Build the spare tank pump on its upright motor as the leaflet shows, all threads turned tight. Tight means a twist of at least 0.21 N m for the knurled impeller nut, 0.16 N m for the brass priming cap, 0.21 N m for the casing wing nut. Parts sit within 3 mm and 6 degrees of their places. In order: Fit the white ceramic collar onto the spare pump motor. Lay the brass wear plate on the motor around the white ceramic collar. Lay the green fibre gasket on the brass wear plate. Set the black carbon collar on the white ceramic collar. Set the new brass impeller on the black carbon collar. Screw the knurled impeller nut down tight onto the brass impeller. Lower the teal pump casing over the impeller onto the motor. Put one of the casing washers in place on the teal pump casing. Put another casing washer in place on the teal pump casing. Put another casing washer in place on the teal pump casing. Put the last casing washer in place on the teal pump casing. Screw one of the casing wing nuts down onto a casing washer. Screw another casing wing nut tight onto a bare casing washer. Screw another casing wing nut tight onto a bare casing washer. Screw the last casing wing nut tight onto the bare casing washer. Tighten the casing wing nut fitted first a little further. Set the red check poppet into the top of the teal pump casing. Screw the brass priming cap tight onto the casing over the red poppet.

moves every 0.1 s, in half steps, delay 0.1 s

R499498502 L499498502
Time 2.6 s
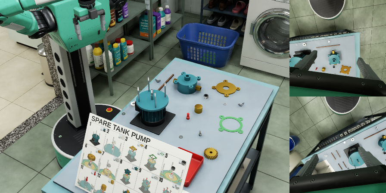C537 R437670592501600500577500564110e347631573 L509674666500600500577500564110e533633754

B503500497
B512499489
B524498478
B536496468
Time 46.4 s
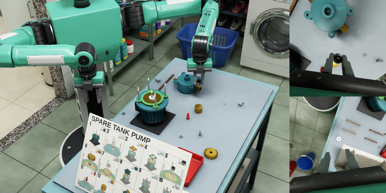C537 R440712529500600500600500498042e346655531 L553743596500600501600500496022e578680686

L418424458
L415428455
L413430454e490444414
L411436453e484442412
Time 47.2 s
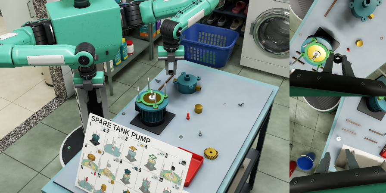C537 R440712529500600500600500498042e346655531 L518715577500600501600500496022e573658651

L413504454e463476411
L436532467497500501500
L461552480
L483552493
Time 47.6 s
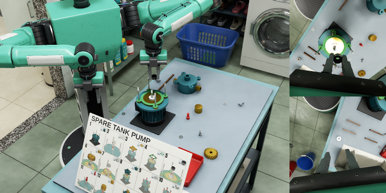C537 R439712529501600500600499499042e346655531 L500715567500600501600500496022e565653633

L496538500
L499518502
hold
hold
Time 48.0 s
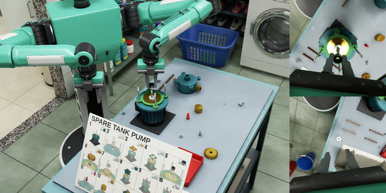C537 R440712529501600500600499499042e346655531 L498724566500600500600500496022e565656630

hold
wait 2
L500498504
L500500504
hold
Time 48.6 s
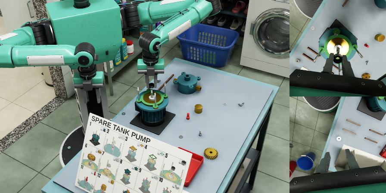C537 R440712529501600500600499498042e346655531 L498724566500600500600500496022e565656630

hold
hold
L500504500
L498510499
L497516501
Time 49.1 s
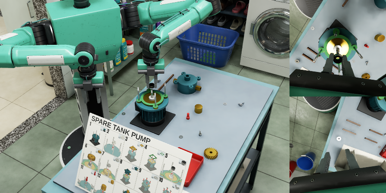C537 R440712529501600500600499498042e346655531 L499724566500600500600500496022e565656630

L499518502
L499524502e499506493
L499530502
L497536501
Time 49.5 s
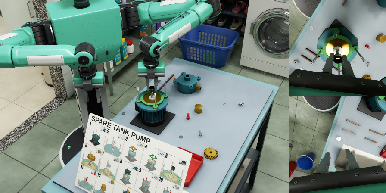C537 R440712529501600500600499498042e346655531 L499729566500600500600500496022e565658629

L497540503
L498534504
L499524502
L499512502
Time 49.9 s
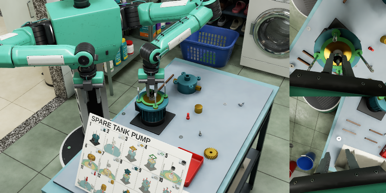C537 R440712529501600500600499498042e346655531 L499737566500600501600500496022e566661627

hold
hold
L497498501500500500514
hold
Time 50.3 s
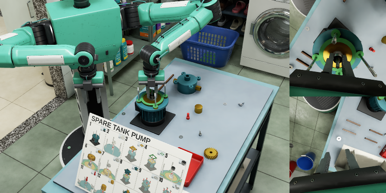C537 R440712529501600500600499498042e346655531 L499738566500600500600500496022e566662627

hold
L499498502
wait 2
L499472502
L499444502e495474507
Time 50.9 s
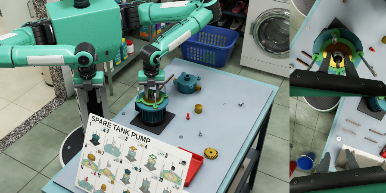C537 R440712529501600500600499498042e346655531 L499738566500600500600500496036e566662627

L497416501e495462513
L499404502e491462511
L510408491500504500500e493468512
L528422475500506500536e493476506
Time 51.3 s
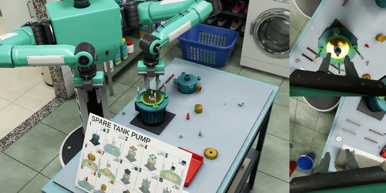C537 R440712529501600500600499498042e346655531 L499723566500600500600500496036e565655630

L552446452500510500500e496492498
L573472432500514500500e496506488
L584498422500518500500
L584514420501518498500
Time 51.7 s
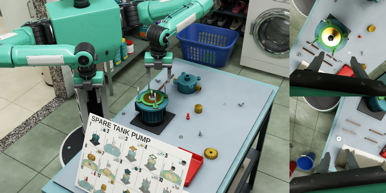C537 R439712529501600500600499498042e346655531 L509711556499600500599501489072e565653631

L584528422501518498500
L581538423499518497500e490528461
L580546425498518499500e487528458
L578550426498516499500
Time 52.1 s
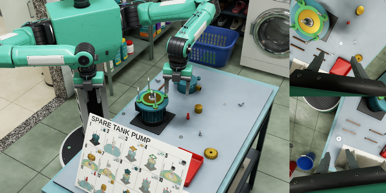C537 R440712529501600500600499499042e346655531 L526716539499600501597501476072e563659625

L577558428498516499500
L573564431499516497500
L568570433499514497500
L565576436499514497500e464550440
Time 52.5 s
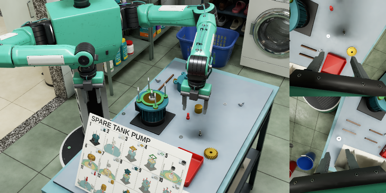C537 R440712529501600500600499498042e346655531 L543728524499600501593501464072e560667615

L560586442498512499500e460552439
L552592452498512499500
L538590466499508497500
L524582477499506497500
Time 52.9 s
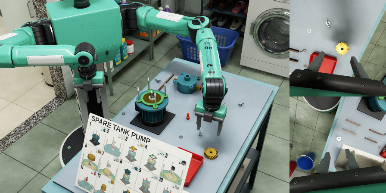C537 R440712529501600500600499498042e346655531 L556745511499600501590502456072e553677604

L511562489
L502542496
L499520502
hold
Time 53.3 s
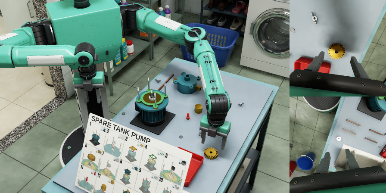C537 R440712529501600500600499499042e346655531 L559759508500600501589501453072e549686599

hold
hold
L494516500498490499500
L492536499498482499500
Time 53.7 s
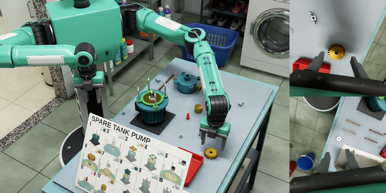C537 R440712529501600500600499498042e346655531 L559760508500600501589500454072e549687599

L491546501500482500500
L495542502500488500500e484522487
L495534502500494500500
L497524503
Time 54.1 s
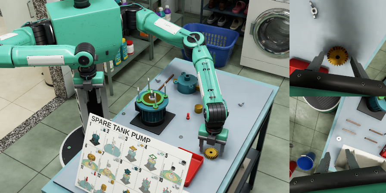C537 R440712529501600500600499498042e346655531 L558770507500600501593500464072e548691598

L497512503
hold
L499502502500500500476
hold
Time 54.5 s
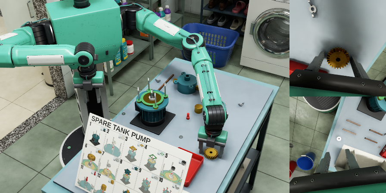C537 R439712529501600500600499499042e346655531 L558772507500600500594500465072e547692597

hold
hold
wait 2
L498476504
L495446507
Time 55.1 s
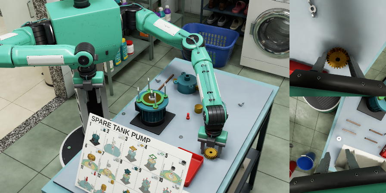C537 R439712529501600500600499498042e346655531 L558772507500600501594500465057e547693597

L488408514
L477390525e524436527
L463384537e528432533
L453392546e527436539
